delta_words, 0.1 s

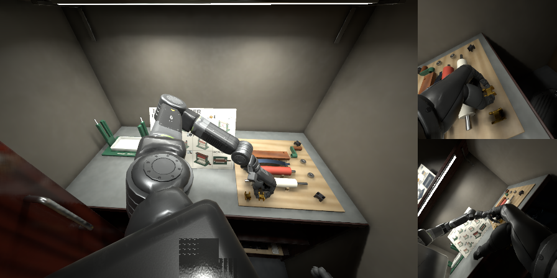R 195 406 -9, -68 -6 73, 73 -3 68, 96, tips 15 -12 123, 21 106 124, 4 106 125, -13 107 122, -28 104 102. L 223 562 280, -2 96 -26, -100 -1 6, 7, tips 15 -29 124, 16 -60 126, 6 -43 72, -10 -40 63, -21 -39 57. Base. Head 63 41. Camera 588, 0 66 75, 100 0 0

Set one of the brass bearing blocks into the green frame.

R right 0 L right 1 up 26 close 7t502479493i503519492m500500498r500500498l500499498 B500500500
